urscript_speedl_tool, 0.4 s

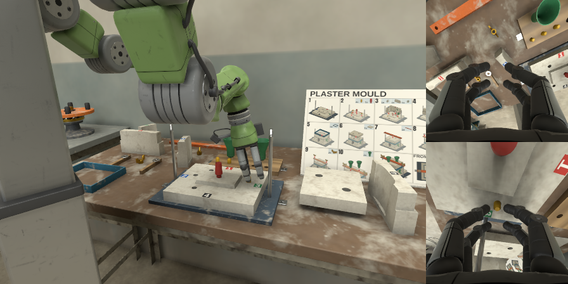R 103 300 678, 24 97 -3, 12 0 99, 22, tips 18 -19 147, 18 19 146, -18 19 147, -18 -19 147. L -122 150 987, -1 100 -1, 62 0 -78, 24, tips 18 20 146, 18 -20 147, -18 -20 147, -18 20 147. Base. Camera 371, -1 29 96, 100 4 0

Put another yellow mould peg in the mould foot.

speedl(in_tool([-0.035, 0.066, -0.035, 0.07, 0.09, 0.34]), a=5) # right
rq_move(168) # right
set_thumb([0.000, -0.023, 0.000]) # right
set_index([0.000, 0.023, 0.000]) # right
set_middle([0.000, 0.023, 0.000]) # right
set_ring([0.000, -0.023, 0.000]) # right
speedl(in_tool([0.051, 0.148, 0.104, 0.00, -0.14, -0.17]), a=5) # left
rq_move(204) # left
set_thumb([0.000, 0.000, 0.000]) # left
set_index([0.000, 0.000, 0.000]) # left
set_middle([0.000, 0.000, 0.000]) # left
set_ring([0.000, 0.000, 0.000]) # left
set_base([0.000, 0.000, 0.000])
